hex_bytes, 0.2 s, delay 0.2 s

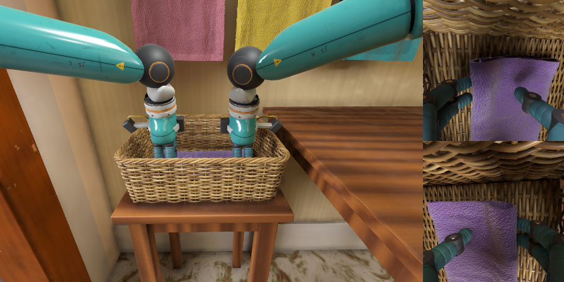R 67 252 421, 1 97 23, 2 23 -97, 56, tips 0 -37 145, 12 36 147, -12 36 147. L -99 248 418, 1 97 23, 0 -23 97, 56, tips 0 37 146, 12 -36 146, -12 -36 147. Base. Head 0 24. Camera 956, 0 41 91, 100 0 0

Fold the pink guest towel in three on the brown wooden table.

8007F97C47E28008018D880080080080080080080080080080480E7C78008008008F2800800800800800800800800800800800800800800
